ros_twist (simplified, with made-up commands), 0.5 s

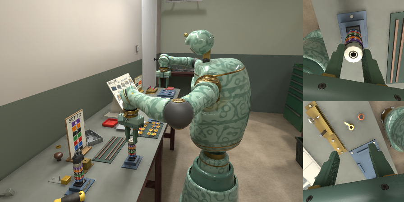R 395 -397 199, 0 0 -100, -97 26 0, 50. L 406 353 121, 0 -1 -100, 94 -35 0, 30. Base. Camera 134 1109 558, 22 -93 -30, -97 -23 0

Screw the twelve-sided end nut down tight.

right_twist: {linear: {x: 0.000, y: 0.000, z: 0.000}, angular: {x: 0.00, y: 0.00, z: 0.00}}
right_gripper: {position: 0.050}
left_twist: {linear: {x: 0.000, y: 0.001, z: 0.000}, angular: {x: -0.01, y: -0.02, z: -2.04}}
left_gripper: {position: 0.001}
cmd_vel: {linear: {x: 0.000, y: 0.000}, angular: {z: 0.000}}
